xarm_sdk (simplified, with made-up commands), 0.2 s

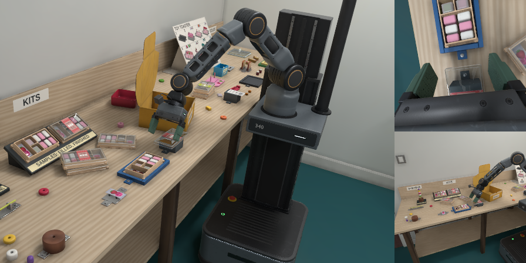R 552 -311 87, 58 -2 -81, -4 -100 0, 88. Base. Camera 1757 235 747, -85 -30 -43, -38 92 11
arm.set_servo_cartesian([551.6, -310.9, 86.6, -179.9, -35.8, -2.3])
arm.set_gripper_position(795)
base.move(0.0, 0.0, 0.0)

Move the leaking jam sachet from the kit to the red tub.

arm.set_servo_cartesian([603.0, -313.5, 86.5, -180.1, -38.3, -1.7])
arm.set_gripper_position(434)
